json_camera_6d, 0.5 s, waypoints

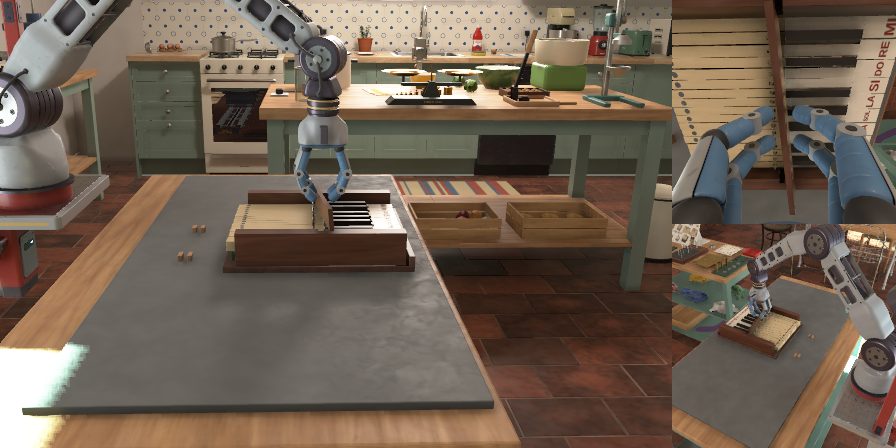R -26 -62 1310, -1 94 33, 100 0 5, 19, tips 18 -18 147, 18 17 147, -18 18 147, -18 -18 147. Base. Camera 1286, 1 -95 -31
{"arm": {"position": [-0.026, -0.062, 1.310], "rotation": [-0.049, -0.329, 0.943, 0.999, -0.002, 0.051], "gripper": 0.019, "thumb": [0.018, -0.018, 0.147], "index": [0.018, 0.017, 0.147], "middle": [-0.018, 0.018, 0.147], "ring": [-0.018, -0.018, 0.147]}, "base": [0.000, 0.000, 0.000]}

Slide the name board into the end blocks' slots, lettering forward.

{"arm": {"position": [-0.025, -0.050, 1.307], "rotation": [-0.058, -0.214, 0.975, 0.998, 0.000, 0.060], "gripper": 0.020, "thumb": [0.018, -0.019, 0.147], "index": [0.018, 0.018, 0.147], "middle": [-0.018, 0.018, 0.147], "ring": [-0.018, -0.018, 0.147]}, "base": [0.000, 0.000, 0.000]}
